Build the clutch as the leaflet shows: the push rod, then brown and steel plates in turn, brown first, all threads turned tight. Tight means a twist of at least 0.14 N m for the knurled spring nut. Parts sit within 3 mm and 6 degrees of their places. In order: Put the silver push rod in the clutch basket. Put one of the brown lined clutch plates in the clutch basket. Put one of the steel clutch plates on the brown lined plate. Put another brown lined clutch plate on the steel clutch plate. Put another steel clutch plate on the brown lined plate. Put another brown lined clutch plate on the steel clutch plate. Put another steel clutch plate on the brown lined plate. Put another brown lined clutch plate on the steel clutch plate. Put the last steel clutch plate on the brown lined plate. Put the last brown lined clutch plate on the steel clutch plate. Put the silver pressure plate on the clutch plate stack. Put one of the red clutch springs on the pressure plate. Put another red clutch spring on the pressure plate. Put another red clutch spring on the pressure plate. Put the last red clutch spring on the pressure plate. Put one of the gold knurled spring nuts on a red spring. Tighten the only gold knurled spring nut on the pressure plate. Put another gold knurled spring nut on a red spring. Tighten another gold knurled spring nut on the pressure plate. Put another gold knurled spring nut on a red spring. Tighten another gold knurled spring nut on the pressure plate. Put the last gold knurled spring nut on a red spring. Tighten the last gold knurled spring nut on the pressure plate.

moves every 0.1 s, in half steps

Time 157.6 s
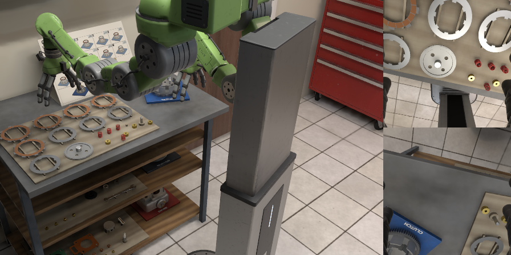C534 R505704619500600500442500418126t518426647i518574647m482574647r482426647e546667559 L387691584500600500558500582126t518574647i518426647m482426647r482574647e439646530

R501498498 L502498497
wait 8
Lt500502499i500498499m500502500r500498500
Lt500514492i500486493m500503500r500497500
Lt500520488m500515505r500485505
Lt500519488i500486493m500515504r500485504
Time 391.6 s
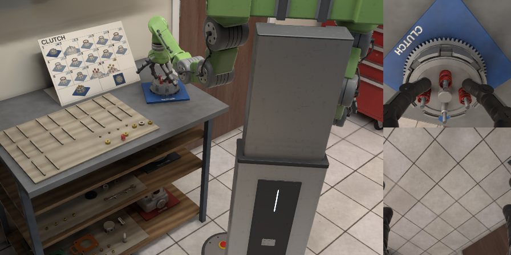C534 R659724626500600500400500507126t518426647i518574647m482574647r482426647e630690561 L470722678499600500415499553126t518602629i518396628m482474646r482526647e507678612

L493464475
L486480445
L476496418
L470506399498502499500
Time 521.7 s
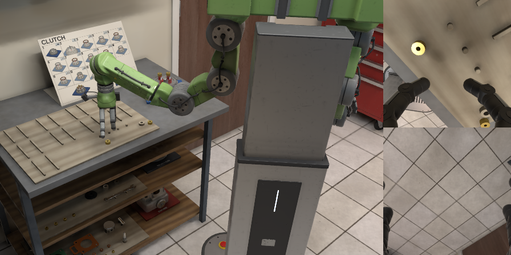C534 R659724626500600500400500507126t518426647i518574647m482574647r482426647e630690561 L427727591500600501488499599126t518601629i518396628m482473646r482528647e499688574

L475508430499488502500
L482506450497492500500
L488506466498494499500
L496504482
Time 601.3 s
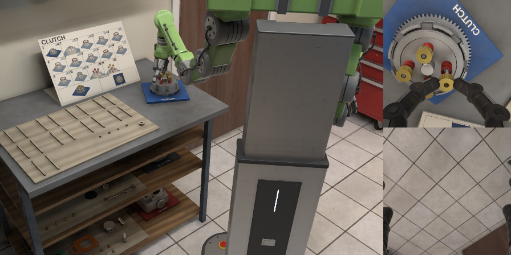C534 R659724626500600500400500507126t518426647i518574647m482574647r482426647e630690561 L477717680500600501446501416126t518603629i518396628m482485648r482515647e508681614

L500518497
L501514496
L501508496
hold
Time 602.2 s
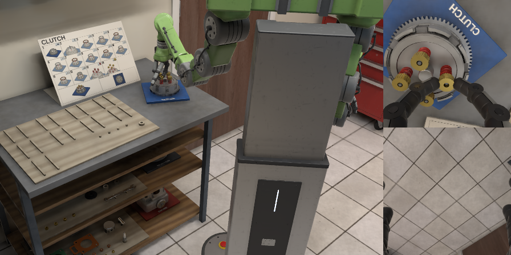C534 R659724626500600500400500507126t518426647i518574647m482574647r482426647e630690561 L476720679500600501435501424126t518603629i518396628m482485648r482515647e508682613

L490498490499592502500
L487498491499606502500
L483500493500612500500
L484500495500614500500
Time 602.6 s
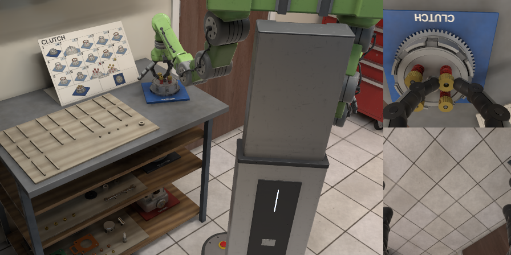C534 R659724626500600500400500507126t518426647i518574647m482574647r482426647e630690561 L473720678500600500401500488126t518603629i518396628m482484648r482515647e508681612

L484498498500614500500
L483498503499614502500
L485498507500614500500
L489498509500614500500
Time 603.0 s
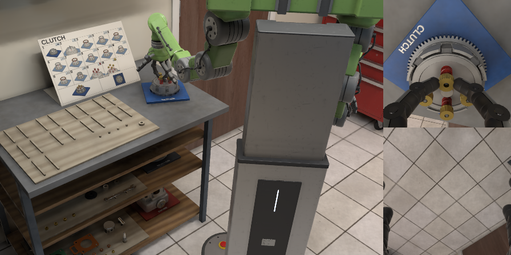C534 R659724626500600500400500507126t518426647i518574647m482574647r482426647e630690561 L470720679500600500423501564126t518603629i518396628m482485647r482515647e506678613

L490500510502614501500
L493500512502614501500
L497498515502614501500
L499498514500614500500
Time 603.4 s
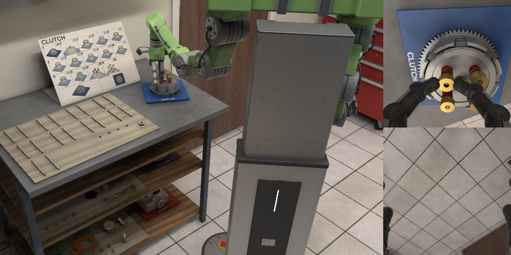C534 R659724626500600500400500507126t518426647i518574647m482574647r482426647e630690561 L468720682500600500494500600126t518603629i518396628m482485647r482515647e505674615

L504500515500614500500
L507500515502612501500
L507498510502600501500
L508498506502582501500
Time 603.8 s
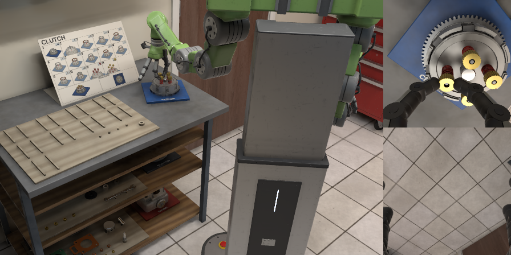C534 R659724626500600500400500507126t518426647i518574647m482574647r482426647e630690561 L469720685500600500558500582126t518603629i518396628m482485647r482515647e505670617

L505498504500548500500
L503498500500518500500
hold
hold
Lm500492500r500508500
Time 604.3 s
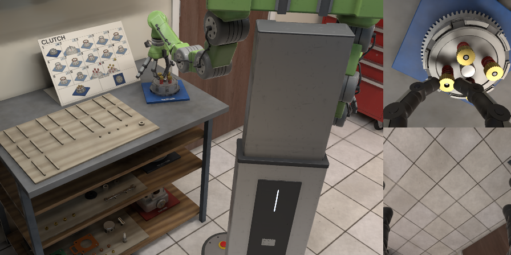C534 R659724626500600500400500507126t518426647i518574647m482574647r482426647e630690561 L470720685500600500574500567126t518603629i518396628m482485647r482515648e505669618

Lm500494499r500506499
Lr500506499
Lm500492499r500507499
Lm500492500r500508500
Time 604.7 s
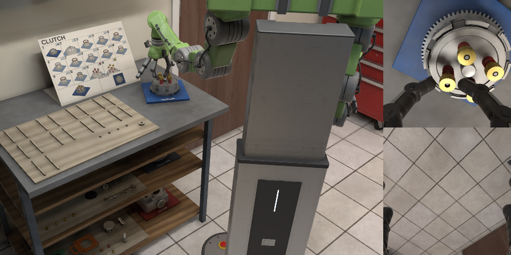C534 R659724626500600500400500507126t518426647i518574647m482574647r482426647e630690561 L470720685500600500574500568126t518603629i518396628m482479646r482522647e505669618

hold
hold
Lt500499500r500501500
hold
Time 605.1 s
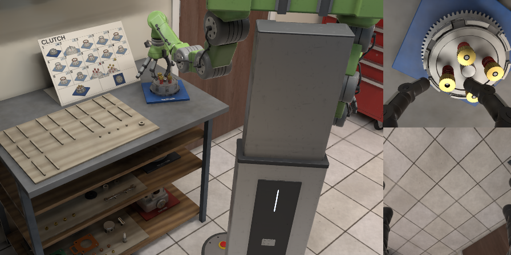C534 R659724626500600500400500507126t518426647i518574647m482574647r482426647e630690561 L470720685500600500574500568126t518603628i518396628m482472646r482528647e505669618

Lt500499501
Lt500498501
hold
Lt500499500
L500490497500490500500t500499500
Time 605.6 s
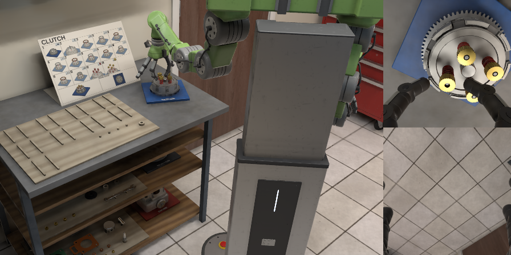C534 R659724626500600500400500507126t518426647i518574647m482574647r482426647e630690561 L470720685500600500574500568126t518600630i518396628m482472646r482528647e505669618

L499482494500476500500t500499501
L498482493500462500500
L497492490500448500500t500499501
L497498488500422500500
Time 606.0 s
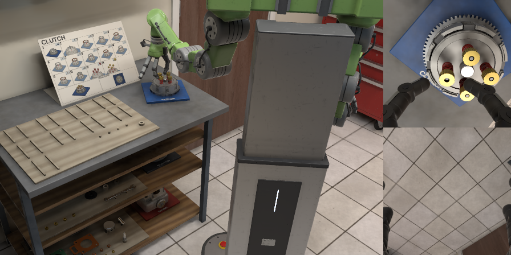C534 R659724626500600500400500507126t518426647i518574647m482574647r482426647e630690561 L469718684500600500549500587126t518599631i518396628m482472646r482528647e505669617

L496498482500398500500
L497498480500386500500t500500501
L501498481500382500500t500499501
L507500480500382500500t500500501
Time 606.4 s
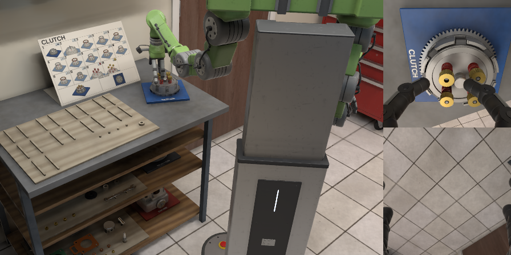C534 R659724626500600500400500507126t518426647i518574647m482574647r482426647e630690561 L469718681500600500470500595126t518599632i518396628m482472647r482528647e505673615

L509498481500382500500t500502498
L512498484500384500500
L515498486500382500500t500502498
L519500491500382500500
